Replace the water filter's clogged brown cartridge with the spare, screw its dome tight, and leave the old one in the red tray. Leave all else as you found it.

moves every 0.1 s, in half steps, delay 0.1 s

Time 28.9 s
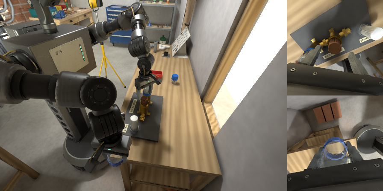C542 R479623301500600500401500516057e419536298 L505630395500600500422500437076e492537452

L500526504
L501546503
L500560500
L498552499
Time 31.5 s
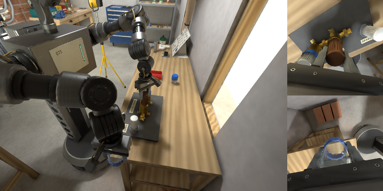C542 R479624301500600500401500516057e419536298 L505628395500600500422500437041e492536453

L502404516e477440523
L506412537e481444540
L511442572e496458570
L516470607e510472600
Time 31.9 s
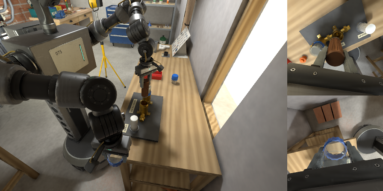C542 R479624301500600500401500516057e419536298 L506612401501600500422500437041e488527458

L522490629e515484617
L524498634e509492621
L520500637e502498623
L519498634e495500620
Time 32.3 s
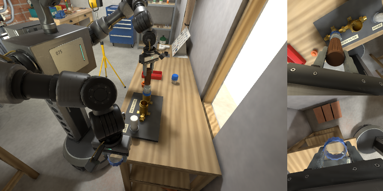C542 R479624301500600500401500516057e419536298 L511610431500600499422500437041e491523488

L518498636e488504616
L520500637e480508613
L523500636e476512609
L523498636e472514603
